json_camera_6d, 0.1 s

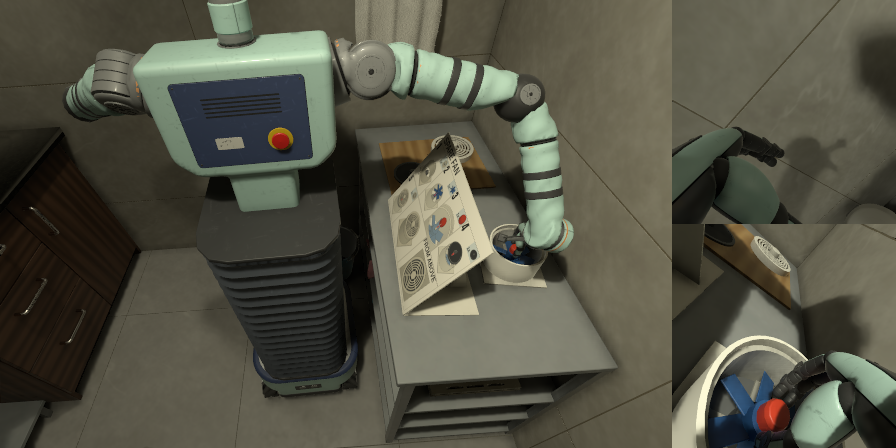R 487 65 924, 4 67 74, 39 -69 60, 34, tips 12 17 104, 20 64 105, 5 63 105. L -373 -391 1106, 4 67 74, 9 74 -67, 81, tips 13 10 103, 18 -89 104, 3 -89 105. Base. Camera 817, -4 -67 -74
{"right": {"position": [0.487, 0.065, 0.924], "rotation": [-0.919, -0.266, 0.292, 0.393, -0.694, 0.603], "gripper": 0.034, "thumb": [0.012, 0.017, 0.104], "index": [0.020, 0.064, 0.105], "middle": [0.005, 0.063, 0.105]}, "left": {"position": [-0.373, -0.391, 1.106], "rotation": [0.995, -0.092, 0.026, 0.086, 0.737, -0.670], "gripper": 0.081, "thumb": [0.013, 0.010, 0.103], "index": [0.018, -0.089, 0.104], "middle": [0.003, -0.089, 0.105]}, "base": [0.000, 0.000, 0.000]}

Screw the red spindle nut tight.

{"right": {"position": [0.487, 0.065, 0.924], "rotation": [-0.997, 0.078, -0.013, -0.067, -0.739, 0.671], "gripper": 0.034, "thumb": [0.013, 0.018, 0.104], "index": [0.020, 0.063, 0.105], "middle": [0.005, 0.063, 0.105]}, "left": {"position": [-0.373, -0.391, 1.106], "rotation": [0.995, -0.092, 0.027, 0.086, 0.737, -0.671], "gripper": 0.081, "thumb": [0.013, 0.010, 0.103], "index": [0.018, -0.089, 0.104], "middle": [0.003, -0.089, 0.105]}, "base": [0.000, 0.000, 0.000]}
